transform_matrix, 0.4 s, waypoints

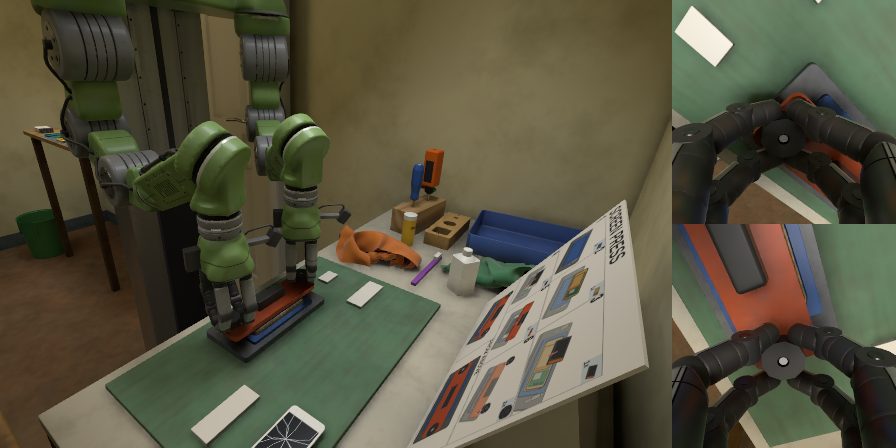R 470 -211 65, 0 0 -100, 97 -25 -1, 5, tips 20 -10 146, 18 11 146, -18 9 145, -18 -10 146. L 456 -41 63, 0 0 -100, 73 -68 0, 3, tips 19 9 145, 18 -10 145, -18 -6 144, -18 6 144. Base. Camera 875 -461 430, -57 71 -40, 77 64 4
right matrix: 0.248 0.969 -0.004 0.470 0.969 -0.248 0.004 -0.211 0.003 -0.005 -1.000 0.065; gripper: 0.005; thumb: 0.020 -0.010 0.146; index: 0.018 0.011 0.146; middle: -0.018 0.009 0.145; ring: -0.018 -0.010 0.146
left matrix: 0.680 0.733 -0.004 0.456 0.733 -0.680 0.000 -0.041 -0.003 -0.002 -1.000 0.063; gripper: 0.003; thumb: 0.019 0.009 0.145; index: 0.018 -0.010 0.145; middle: -0.018 -0.006 0.144; ring: -0.018 0.006 0.144
base: 0.000 0.000 0.000

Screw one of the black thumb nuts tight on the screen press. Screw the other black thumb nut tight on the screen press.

right matrix: -0.229 0.973 0.001 0.470 0.973 0.229 0.005 -0.210 0.005 0.002 -1.000 0.065; gripper: 0.013; thumb: 0.019 -0.017 0.146; index: 0.018 0.017 0.146; middle: -0.018 0.016 0.146; ring: -0.018 -0.017 0.145
left matrix: 0.653 0.757 -0.002 0.457 0.757 -0.653 0.000 -0.040 -0.001 -0.002 -1.000 0.064; gripper: 0.007; thumb: 0.019 0.012 0.144; index: 0.018 -0.012 0.145; middle: -0.018 -0.008 0.144; ring: -0.018 0.008 0.143
